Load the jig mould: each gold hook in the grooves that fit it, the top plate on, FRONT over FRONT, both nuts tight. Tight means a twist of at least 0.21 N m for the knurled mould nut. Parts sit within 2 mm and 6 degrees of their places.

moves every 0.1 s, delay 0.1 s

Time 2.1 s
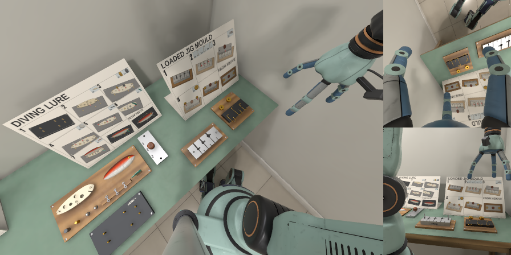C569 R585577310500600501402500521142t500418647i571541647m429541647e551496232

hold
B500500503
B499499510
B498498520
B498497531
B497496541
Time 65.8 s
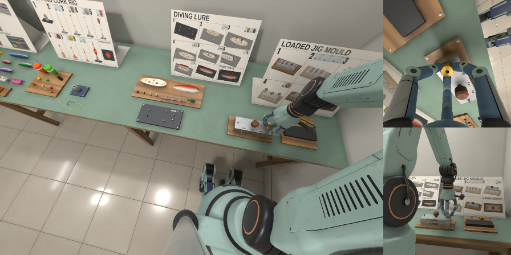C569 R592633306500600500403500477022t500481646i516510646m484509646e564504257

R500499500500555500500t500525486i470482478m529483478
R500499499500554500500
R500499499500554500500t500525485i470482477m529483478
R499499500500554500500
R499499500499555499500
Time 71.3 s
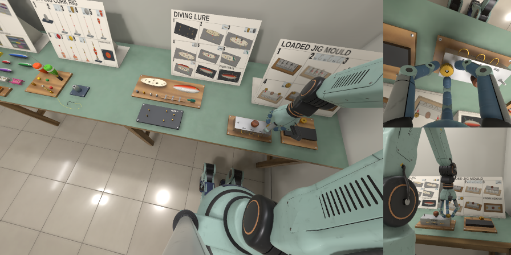C569 R592633306500600500406500534035t500474646i522513646m478513646e564504257

R500500500500446500500t500504501i497498501m503498501
R500500500500445501500
R500500500500449501500t500504500i496498500m504498500
R500500500500469500500t500505500i495497500m505497500
R500500500500488500500t500505498i494497497m506497497
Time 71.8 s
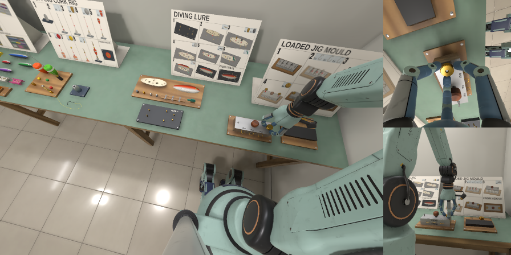C569 R592633306500600500421500439028t500478647i520511647m481511647e564504257

Rt500514494i483490491m517490491
Rt500524487i472484480m528484480
R500500500500505500500t500525485i470483478m530483478
R500500500500523500500t500524486i471483479m529484479
R500499500500543499500t500523487i472484480m528484480
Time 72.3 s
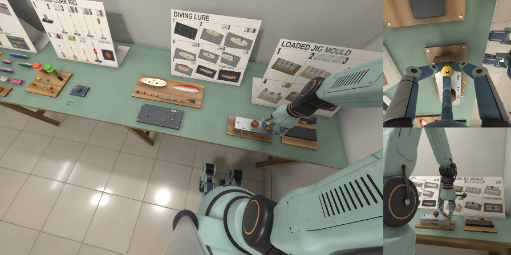C569 R592633306500600500426500433021t500482646i517509646m484509646e564504258

R500499499500553499500t500523487i470483479m529483479
R499499499500554500500t500524486i469483478m529483478
R499499500500554500500
R500499500500555499500
R499499500500555499500
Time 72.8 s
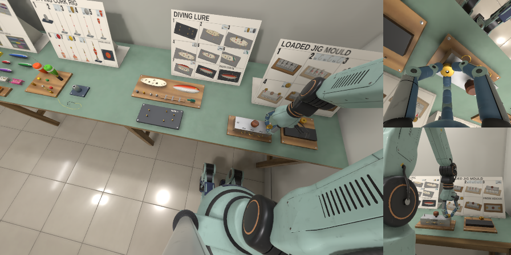C569 R592633306500600500402500519021t500482646i517509646m484509645e564504257

R499499500500555500500
R499499500500554500500
R499499500500554500500
R499499500500555500500
R500499500500554500500
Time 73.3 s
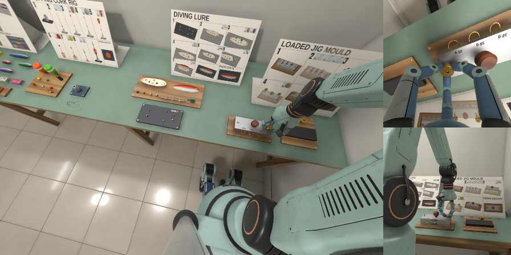C569 R592633306500600500465500594021t500482646i516509646m484509645e564504258

R500499500500554500500
R499499501500555500500
R499499501500555499500
R500499501500555499500
R500499501500554500500
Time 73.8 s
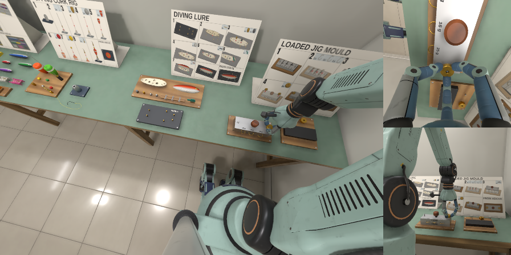C569 R592633306500600500562500578021t500482646i516509646m484509645e564504258

R500499501500554500500
R500499501500555500500
R500499500500554500500
R500499500500554499500
R500499500500555499500
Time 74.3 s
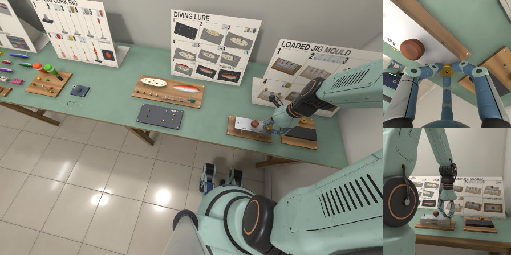C569 R592633306500600500599500488021t500482646i516509646m484509645e564504258

R500499500500555500500
R500499500500555500500
R500499500500555500500
R500499500500554500500t500518490i476488485m524487485
R500499500499554500500t500506497i491495496m509495496
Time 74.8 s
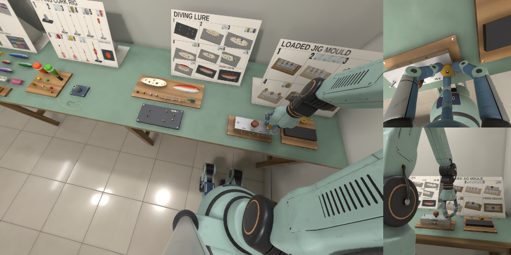C569 R592633306500600500541500409021t500482646i517509646m484509645e564504257

R500499500499551499500t500499500i501500500m499500500
R500499500500532499500t500497500i502501500m497501500
Rt500496500i503502500m496502500
hold
hold
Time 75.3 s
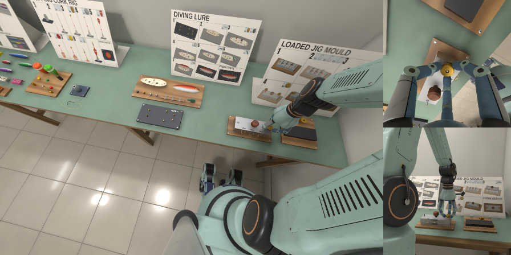C569 R592633306500600500473500404028t500478646i519510646m481511646e564504257

R500500500500477500500t500498500i502501500
R500500500500455501500i502502500m498501500
R500501500500446501500t500498500
R500501500500445500500
R500500500500445500500t500499501
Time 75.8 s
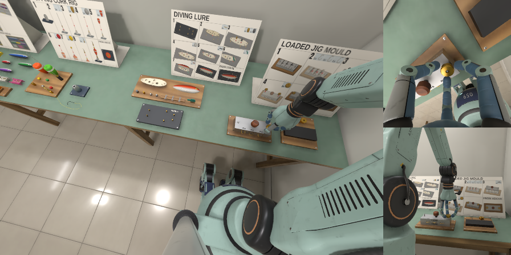C569 R592633306500600500526500403034t500475646i522512646m478512646e564504258

R500499500500445501500
R500500500500446501500
R500500500500446500500
R500500500500445500500
R500500500500445501500
